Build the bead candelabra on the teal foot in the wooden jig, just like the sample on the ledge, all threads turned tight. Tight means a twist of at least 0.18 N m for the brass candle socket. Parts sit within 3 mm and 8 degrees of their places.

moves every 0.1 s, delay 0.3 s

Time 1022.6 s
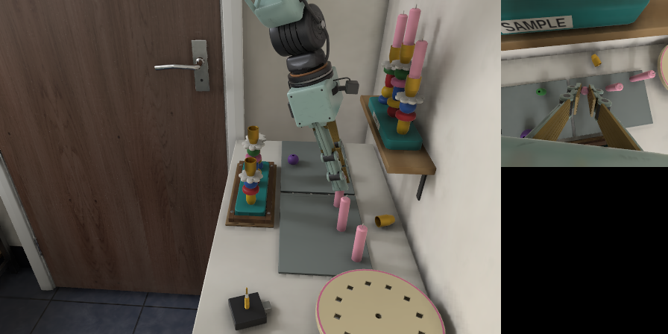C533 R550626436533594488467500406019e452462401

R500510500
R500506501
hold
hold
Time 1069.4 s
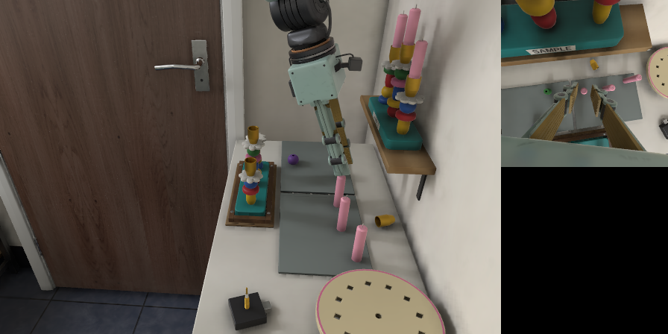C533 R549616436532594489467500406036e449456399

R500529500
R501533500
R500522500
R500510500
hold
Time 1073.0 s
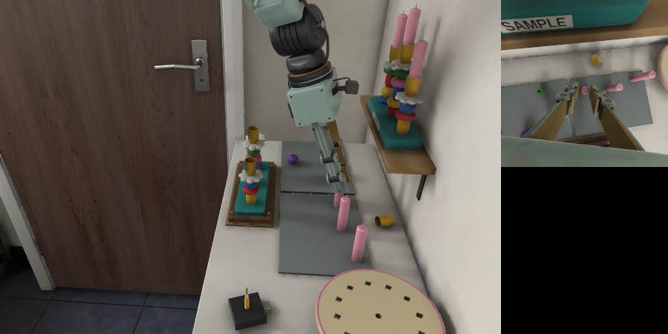C533 R549628436532594489467500406030e453464401

hold
hold
hold
R500483500
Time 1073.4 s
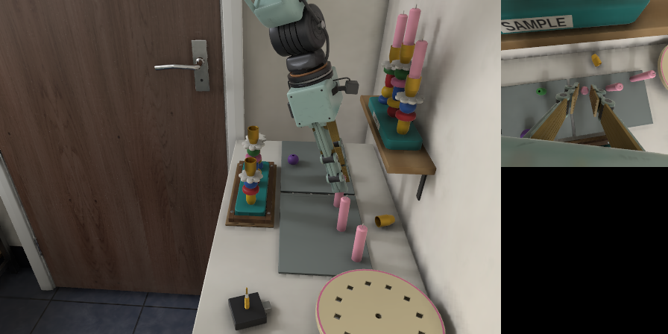C533 R549628436532594489467500406030e453464401

R500468500500500500506
R499467500
R500481501
R501493500
hold
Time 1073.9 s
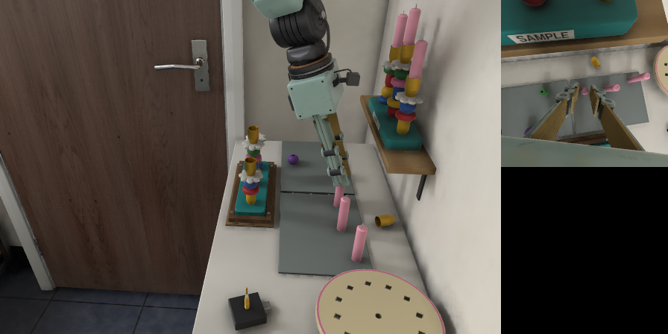C533 R549619436533594489467500406035e449457399

hold
hold
hold
hold
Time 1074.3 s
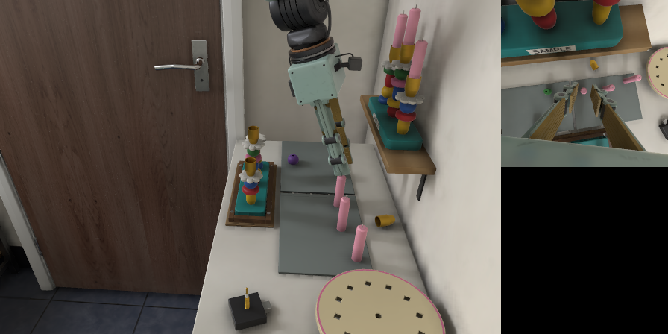C533 R549616436532594489467500406036e449456399

R500515500
R500529500
R500533500
R499523500
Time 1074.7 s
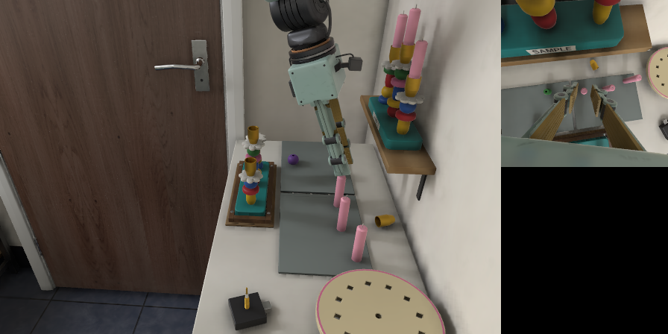C533 R549620436532594489467500406036e449458399

R500510501
hold
hold
R500499500500500500478
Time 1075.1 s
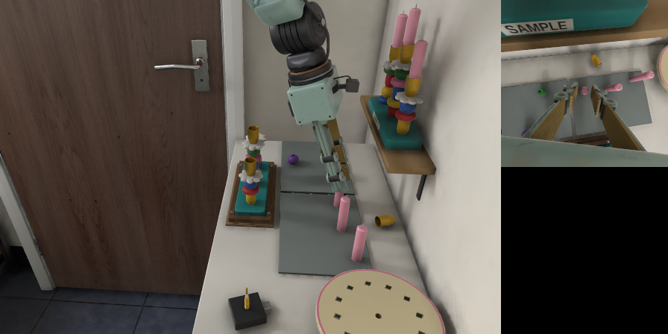C533 R549628436532594488467500406036e453464401

hold
hold
hold
hold
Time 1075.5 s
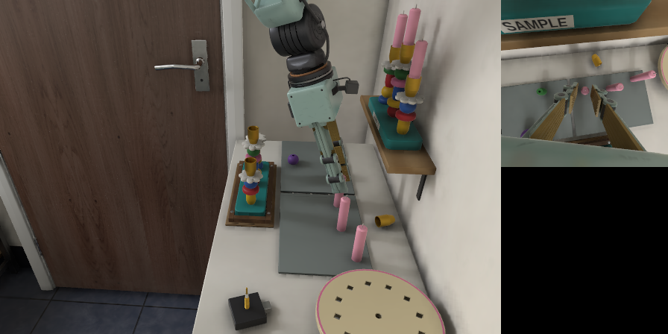C533 R550628436532594488467500406029e453464401

hold
R500500500500500500493
R500500500500500500504
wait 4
R500491500
R500484499
R499490499
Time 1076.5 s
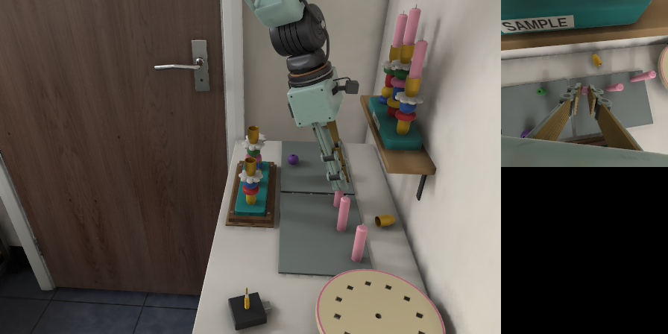C533 R550628436532594488467500406019e453464401

R500504500
R501512500
R500510500
R500506500
